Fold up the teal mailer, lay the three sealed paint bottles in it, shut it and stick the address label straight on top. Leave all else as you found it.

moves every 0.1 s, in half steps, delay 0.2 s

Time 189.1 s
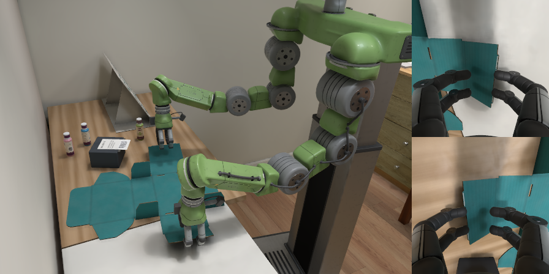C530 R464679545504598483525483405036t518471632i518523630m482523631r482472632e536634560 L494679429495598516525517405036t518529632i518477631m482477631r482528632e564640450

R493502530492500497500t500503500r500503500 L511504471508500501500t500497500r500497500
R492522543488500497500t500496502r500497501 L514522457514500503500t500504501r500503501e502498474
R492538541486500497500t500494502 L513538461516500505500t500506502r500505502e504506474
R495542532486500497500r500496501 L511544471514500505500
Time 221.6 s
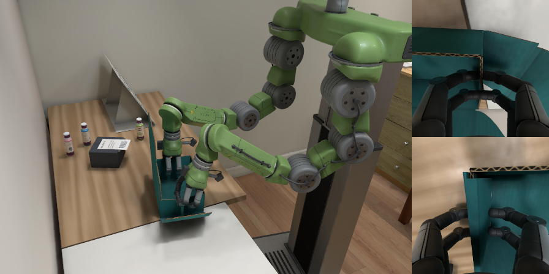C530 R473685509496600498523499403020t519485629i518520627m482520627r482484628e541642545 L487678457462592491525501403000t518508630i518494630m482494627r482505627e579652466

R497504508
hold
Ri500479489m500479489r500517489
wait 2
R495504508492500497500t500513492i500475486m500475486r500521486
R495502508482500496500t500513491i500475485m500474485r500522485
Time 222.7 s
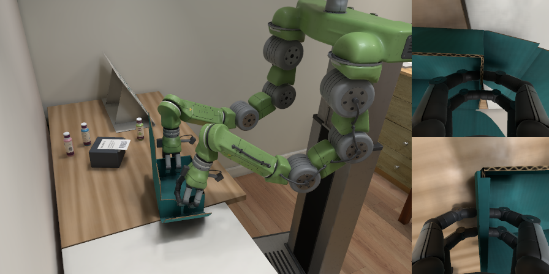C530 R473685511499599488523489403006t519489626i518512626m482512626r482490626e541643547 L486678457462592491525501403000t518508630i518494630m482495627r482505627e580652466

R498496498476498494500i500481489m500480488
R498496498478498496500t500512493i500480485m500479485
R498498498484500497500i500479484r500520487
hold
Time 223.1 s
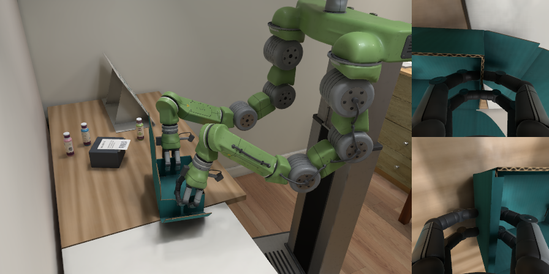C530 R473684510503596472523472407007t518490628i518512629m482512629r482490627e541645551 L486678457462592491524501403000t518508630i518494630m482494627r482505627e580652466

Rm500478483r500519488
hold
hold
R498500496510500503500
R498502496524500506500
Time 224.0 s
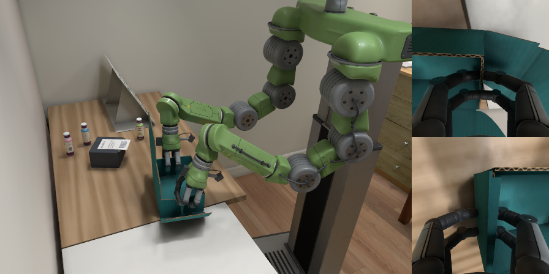C530 R473685511501598481523481405006t518490628i518511628m482511628r482490627e541644549 L486678457462592491524501403000t518508630i518494630m482494627r482505627e580652466

R498510498518500504500
R498514500510500503500
R498518500506500501500
R498522500504500498500
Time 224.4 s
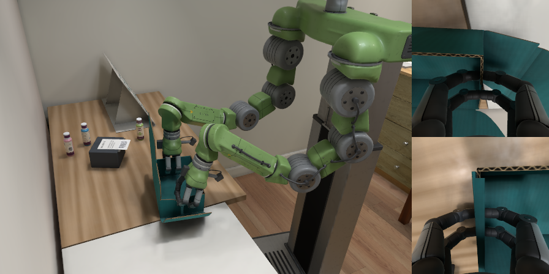C530 R473685511496600499523500403005t518490629i518511627m482511627r482489628e541642545 L486678457462592491524501403000t518508630i518494630m482495627r482505627e580652466

R498526500506500499500i500482487r500521486
R498528500t501513491i500482488m500481487
R498528500504498498500
R498528502
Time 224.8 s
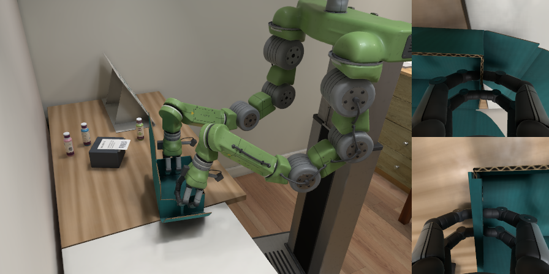C530 R473685511495600502522503403005t518489628i518511626m482511627r482489628e541642544 L486678457462592491524501403000t518508630i518494630m482495627r482505627e579652466

hold
hold
R498528500508502499500
R498530500514502499500
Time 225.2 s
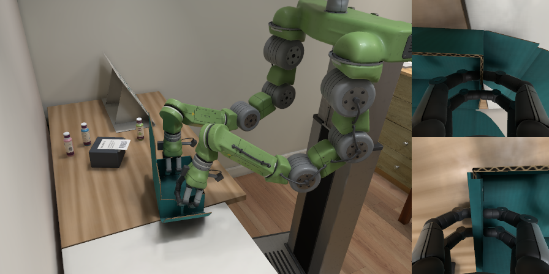C530 R473685511494600503523505403006t519489628i518511625m482510626r482489627e541642544 L486678457462592491524501403000t518508630i518494630m482495627r482505627e579652466

R498530502516500499500
R498532502516500499500
R498532502516502499500t499513492i500482491m500482490
R498532502516502499500
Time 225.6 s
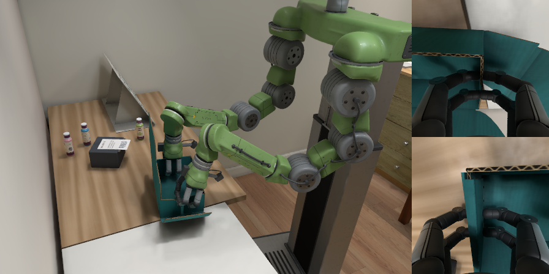C530 R473685511492599511523513403006t519489628i518510625m482510625r482488627e541642542 L486678457462592491524501403000t518508630i518494630m482495627r482505627e579652466

R498532502516500499500
R498534502514500499500
R498534504510500499500
Re502498496 Le510498501
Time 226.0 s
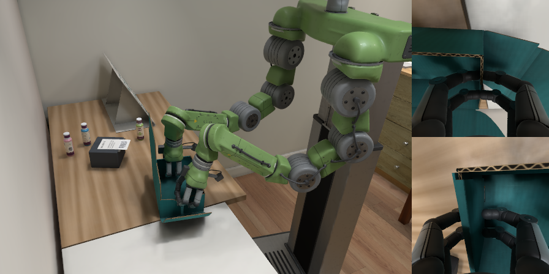C530 R473686511490597520522522405006t518488628i518510623m482510624r482488627e541641540 L486678457462592491525501403000t518508630i518494630m482495627r482505627e579652466

R498532504506500497500
hold
hold
R498536504
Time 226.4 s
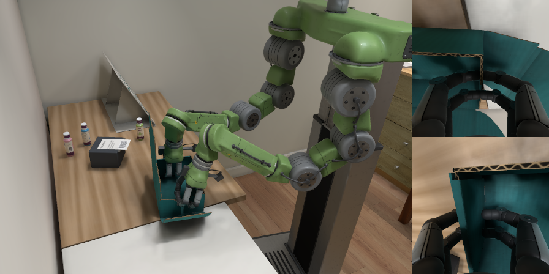C530 R473686511489597523521525405006t518488628i518509623m482509624r482488627e541640539 L486678457462592491524501403000t518508630i518494630m482495628r482505627e580651466

R498538504
R498540502i500484494m500483493
R498544502
R498546502
R498548502
hold
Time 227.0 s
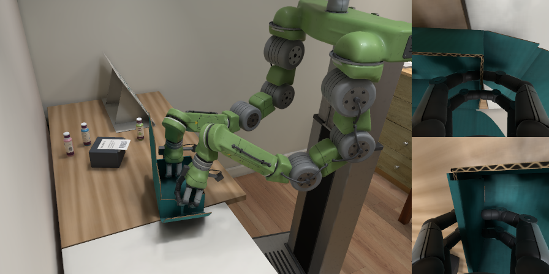C530 R473686511489597523521525405006t518487627i518509622m482509623r482487627e541640539 L486678457462592491524501403000t518508630i518494630m482495628r482505627e579651466

hold
R498546504t500514493i500486497m500485495r500522488
R498544504t500513494i500488498m500487497r500520490
R498542504t500512495i500489499m500488498r500519491
R498540504i500490499m500489498
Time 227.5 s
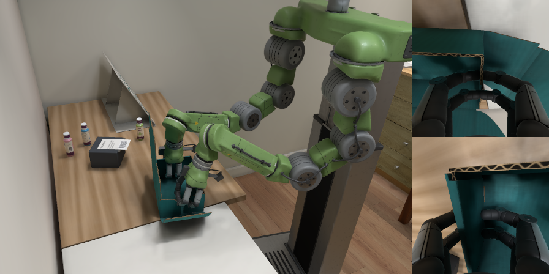C530 R473686511488597523521525405006t518487627i518508622m482508622r482487627e541640539 L486678457462592491524501403000t518508630i518494630m482495628r482505627e579651466

Rt500511495m500490498r500518492
R498538504t500511496i500491500r500517493
R498536504m500491499
hold
Rt500510496i500492500r500516493
hold
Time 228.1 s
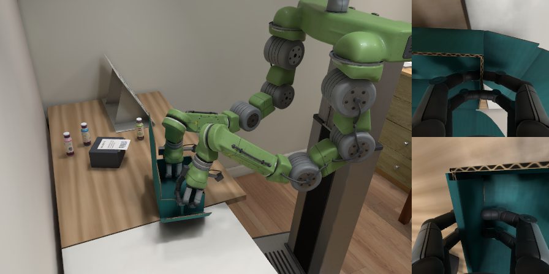C530 R473686511489597523521525405006t518487628i518508622m482508623r482486627e541640539 L487678457462592491524501403000t518508630i518494630m482495628r482505627e579651466

Ri500493500m500492499
Rr500515494
R494504497500500498500
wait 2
R494510497
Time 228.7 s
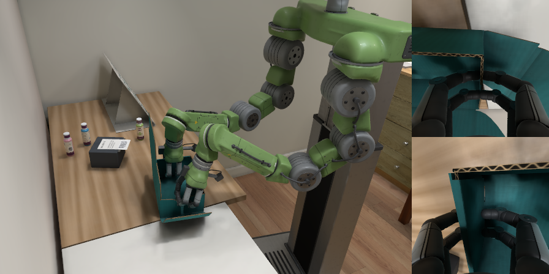C530 R473685511489597522521524405006t518487629i518509625m482509625r482487628e541640539 L486678457462592491524501403000t518508630i518494630m482495627r482505627e580651466

R496502498500500500500
hold
hold
Ri500491496m500490495r500515491 Lm500517489r500483490
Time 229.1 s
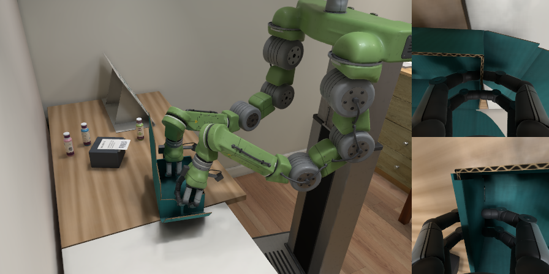C530 R473685511489597521521523405006t518487629i518509626m482509626r482487629e541640539 L486678457462592491524501403000t518508630i518494630m482495627r482505627e580651466

R498502498500500500500 Lm500516489r500484490
hold
Lr500485490
Lm500516490
Lm500515490r500486491
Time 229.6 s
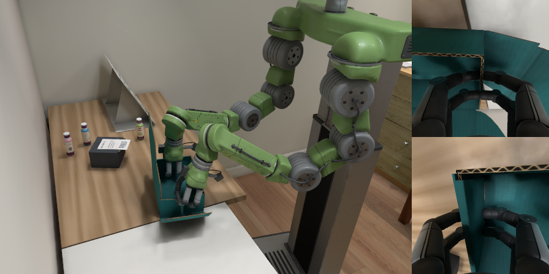C530 R473685511489597520521522405006t518488629i518509626m482510626r482488629e542640540 L486678457462592491524501403000t518508629i518494630m482495627r482506626e580651466

Rt500505497i500495498m500494497r500508496 Lr500485491
Rt500501500i500499500m500499500r500501500 Lm500516490r500484491
Rt500499500i500501500m500501500r500499500 Lm500516491
Rt500498500i500502500m500502500r500499500
Rt500499499 Lm500517491
Ri500501500m500501500 Lr500483492
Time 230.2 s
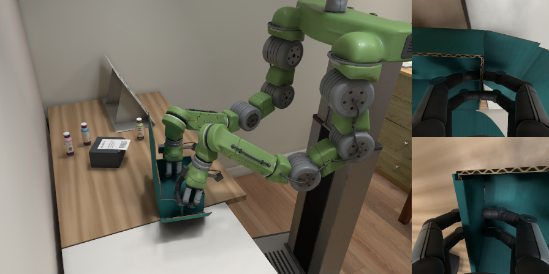C530 R473685511489597520521522405008t518486630i518510626m482510627r482486630e542640540 L486678457462592491524501403000t518508629i518494630m482495626r482506626e580651466

Ri500499500r500501499 Lm500516491r500484492
Ri500499500 Lm500518491r500482492
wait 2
R498524500504500498500
R498544502508500497500t501500501i500504505m500503504r500499501
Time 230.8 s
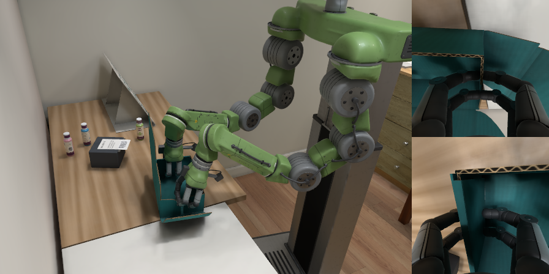C530 R473685511489597521521523405010t518485630i518510626m482511627r482485629e542640540 L486678457462592491524501403000t518508630i518494630m482495627r482506627e580651466

R498536502506500497500t501503499i500501503m500500502r500503499
R498518500t500507498i500495500m500495499r500508497
R498518502t500509496i500492497m500490495r500512494
R498520502t500506497i500494498m500493497r500509496
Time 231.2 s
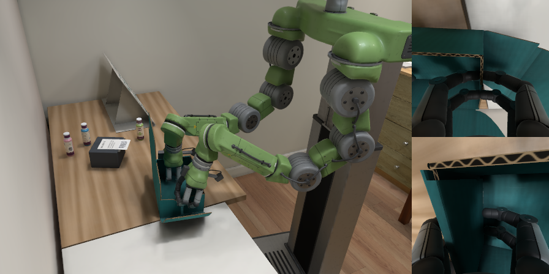C530 R473690511490597524522525406009t519486630i518510627m482512629r482485629e541641539 L486678457462592491524501403000t518508629i518494630m482495628r482506627e580651466

R500524502t500505498i500496500m500496499r500507497
R500526502t500504499i500498501m500498500r500505499
Rt500503499i500500502m500500501r500504499
Rt500502499i500501502m500501501r500502499
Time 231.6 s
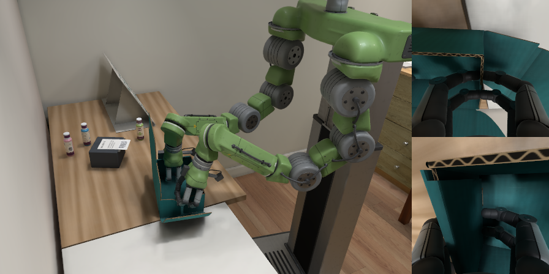C530 R473690511490597522522524405007t518487630i518509627m482509628r482487629e541642539 L486677457462592491524501403000t518508629i518494630m482495628r482506627e580651466

Rt500502500i500502503m500502502r500502500
Rt500501500i500503503r500501500
Ri500502502m500502501r500501500 L500530498t500487491m500518488r500482489
R498516504496500498500t500501500i500501501m500501500r500501500 L500524498500500496500i500521485m500519488
R498508504486500495500t500500499i500501500r500500499 L500516500500500498500
R498498504482500494500t500499500i500502501m500501500r500499500 L502508500
R500486504480500496500i500502501m500501500 L502502500500500500500t500490493i500516489m500515491r500486492
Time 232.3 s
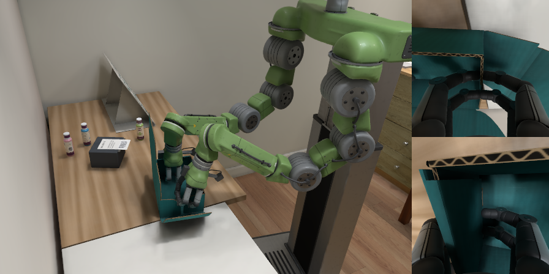C530 R473690511491598520522521405007t518486630i518509626m482510628r482486630e541642540 L486677457462592491524501403000t518508630i518494630m482495628r482506627e580651466

R500478502480500496500t500499500i500501500r500499500 L502500500t500496498i500506497m500505498r500495498
R502478502480500496500r500501500 Lt500501500i500499500m500500499r500500499
R502486502486500499500r500501500 Lt500502500m500499500r500501500
Li500498499m500498499r500502499
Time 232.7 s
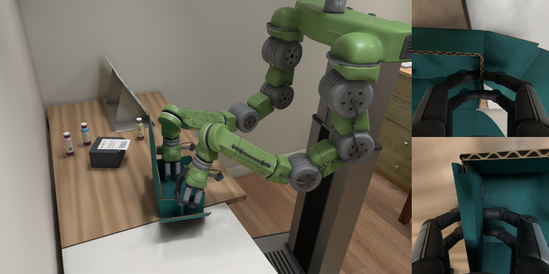C530 R472689510496600505523506403010t518485630i518511627m482511629r482485630e541643544 L486677457462592492524501403000t518508630i518494630m482495628r482506628e581651466

R502500500500500500500 Lt500502500i500498500r500502500
Rt500503501i500504504m500502502r500502501 Lt500506500i500492500m500494500r500505500
Rt500505501r500504501 Lt500511501i500487501m500488502r500511502
Rt500505501i500504503 Lt500509501i500489501r500514503
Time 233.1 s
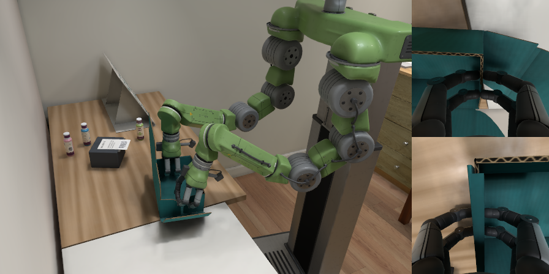C530 R472687510496600499523500403011t518485630i518512627m482512629r482486630e541643545 L486677457462592491524501403002t518510630i518492630m482493628r482508628e581651466

Rt500500499i500500501m500499500r500501499 Lt500505500
Rt500504496i500491495m500491495r500507495 Lm500496501r500505501
R502500500t500509493i500483490m500483490r500515490 Lr500500501
Rt500513491i500480486m500479486r500519486 L502500500r500499500
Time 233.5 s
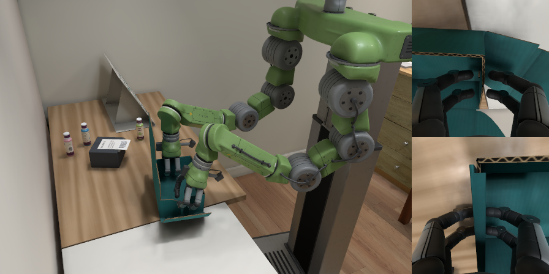C530 R472687511496600499523500403011t518489631i518515631m482513631r482489631e541643545 L486677457462592491524501403024t518520631i518480631m482482630r482520630e581651466

Rt500511493i500483489m500481488r500518488
L504494500
R502506500 L512468501
R502512500 L518440496
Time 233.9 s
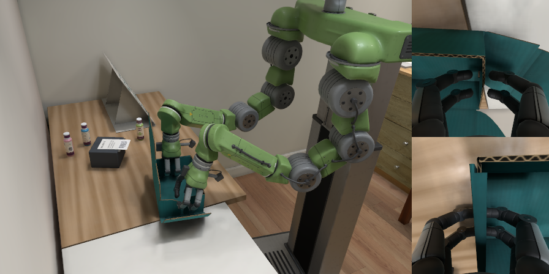C530 R472687510496600499523500403005t518490629i518511628m482511629r482490629e541643545 L487678457462592491524501403025t518521630i518479631m482480631r482521631e581651466

R502516502 L516430477504502496500
R502522502 L508438453511504491500
L496448429517506485500
R502522502 L492458411520508482500
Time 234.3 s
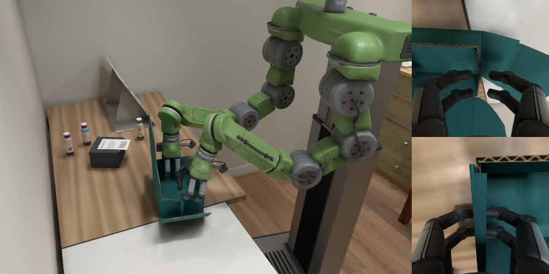C530 R472687510496600499523500403005t518490628i518511628m482511629r482490629e541643545 L490665454463593494523503403025t518521630i518479631m482480631r482520631e577645464

L501472404520506482500
L511488401516504483500
L519508403514502483500
L524524406512502483500
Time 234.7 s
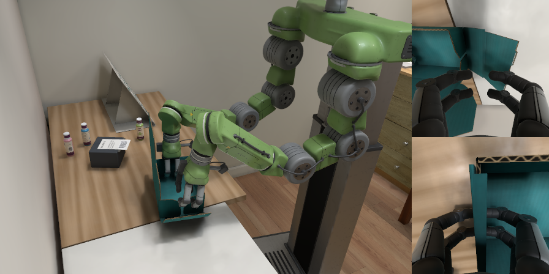C530 R472688510495600498523500403005t518490628i518511628m482511629r482490628e541644545 L490658438474596508520513403025t518521630i518479631m482480631r482520631e569636456

Re502510500 L524542414512502483500e488468457
L516558429509500485500e485484461
L507562466507500487500e486504477
R502522502 L497554508507500489500e488514495
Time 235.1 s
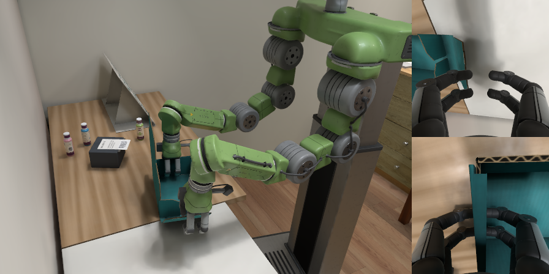C530 R472688510495600499523500403005t518490628i518511628m482511629r482490628e541644545 L495662418486597519520521404025t518521630i518479631m482480631r482520631e565627445

Re500502500 L491526537507500495500
L487502551508500499500
L485488557512500501500
L484488563516500503500
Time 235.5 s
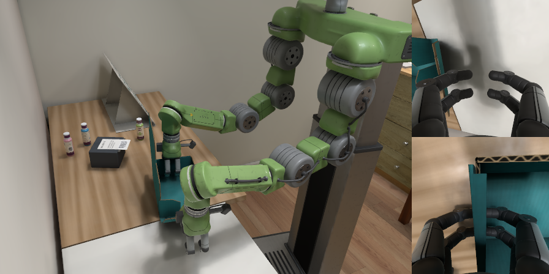C530 R472688510495600499523500403005t518490628i518511628m482511629r482489628e541644545 L496672416494597525522526406025t518521630i518479631m482480631r482520631e562628442

L482490565518500506500
L482496567520500504500
L484500565522500504500i500500499
L484502567524500506500
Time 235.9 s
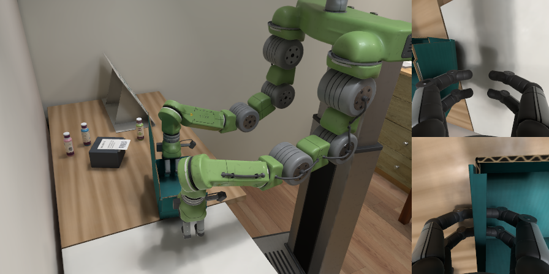C530 R472688510495600499523500403005t518490628i518511628m482511629r482489628e541644545 L493670430491593535521536409025t518521630i518479631m482480631r482520631e562630445

L482506565524500506500
L485508561522500504500
L485506555514500503500
L488506549
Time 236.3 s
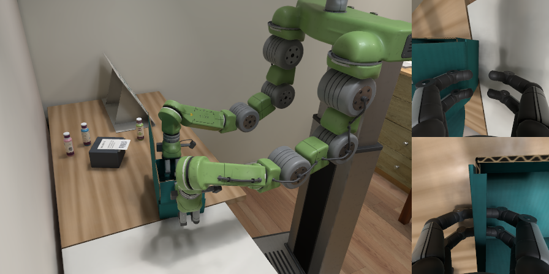C530 R472688510495600499523500403005t518490628i518511628m482511629r482490628e541644545 L489670445488586550520552417025t518521630i518480630m482480631r482520631e563635447

L488508541496500500500m500499500
L491510533488500497500i500500501
L494514526478500494500i500498502
L494520522471500491500m500495503
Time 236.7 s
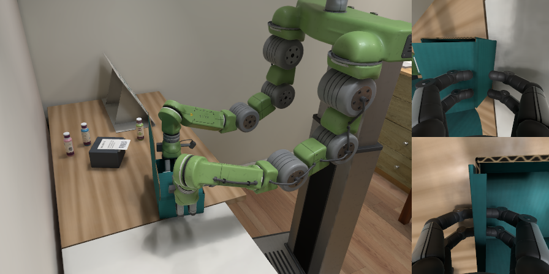C530 R472688510495600499523500403005t518490628i518511628m482511629r482489628e541644545 L487671455487583554519556419023t518521630i518481629m482482629r482520631e563639451

L494524518465500491500i500494504m500494504
L497528512463500491500i500493505m500494505
L497530506461500490500i500495505m500496503
L500528502461498492500m500498502
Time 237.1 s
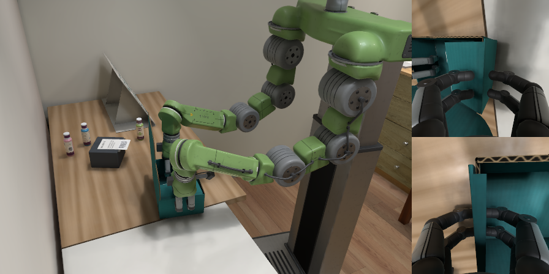C530 R472688510495600499523500403005t518490628i518511628m482511629r482489628e541644545 L486674459491592537521538410023t518520630i518482628m482480629r482520631e562638456

L500526500464500497500
L500524498468500497500m500501500
L498518498478500498500i500502499m500502499
L498512498488500499500i500503499m500503498
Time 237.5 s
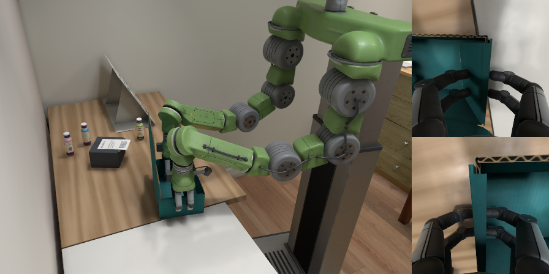C530 R472688510495600498523500403005t518490628i518511628m482511629r482490628e541644545 L486679459495599511523511403029t518521630i518476633m482476633r482521631e562638462

L498506496494500499500i500504498
Lm500503498
Li500504498m500503499
Li500505498m500503499
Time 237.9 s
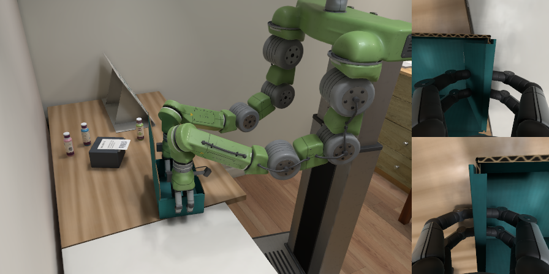C530 R472688510495600498523500403005t518490628i518511628m482511629r482490628e541644545 L486681459497600500523500403028t518521630i518477632m482477631r482521631e562639464

L498502498t500498500i500503498m500501499r500497500
L500506498t500496500i500501499r500495500
L500510496r500495500
L501514494t500497500r500498500
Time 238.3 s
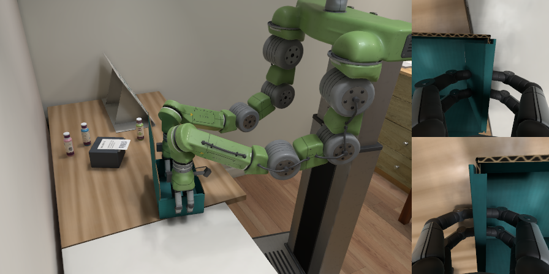C530 R472688510495600498523500403005t518490628i518511628m482511629r482490628e541644545 L486682458497600499523500403026t518520630i518478631m482479631r482520631e562639464

L501514494502500500500t500499499i500506498m500505499r500495498
L501508494512500503500t500493495i500517492m500516493r500486491
L498504496524500506500t500487491i500525485m500525486r500477484
L499500494530500507500t500486491i500527482m500526483r500477483
